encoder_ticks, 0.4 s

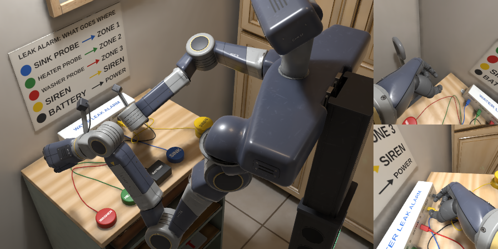R joints -7 83 -112 59 -129 96 11, 618 -45 80, 73 -2 -68, -14 -98 -12, 13, tips 15 27 125, 15 67 126, 6 43 74, -10 40 66, -22 39 60. L joints 29 34 -17 113 7 -90 64, 562 291 223, 57 -40 -72, -58 -82 1, 13, tips 15 -27 124, 15 -67 126, 6 -43 74, -10 -40 66, -21 -39 60. Torso joints 626. Base. Camera -196 806 1072, 41 -62 -67, -85 -53 -2
1964,2998,776,2723,579,3140,2168,13,15,27,125,15,67,126,6,43,74,-10,40,66,-22,39,60,2376,2435,1857,3335,2133,1018,2781,13,15,-27,124,15,-67,126,6,-43,74,-10,-40,66,-21,-39,60,626,0,0,2048

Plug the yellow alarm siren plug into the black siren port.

2056,3111,781,2979,613,3220,2154,13,15,26,125,15,67,126,6,43,73,-10,40,66,-21,39,59,2376,2435,1857,3335,2133,1018,2781,13,15,-27,124,15,-66,125,6,-43,74,-10,-40,66,-21,-39,59,626,0,0,2048
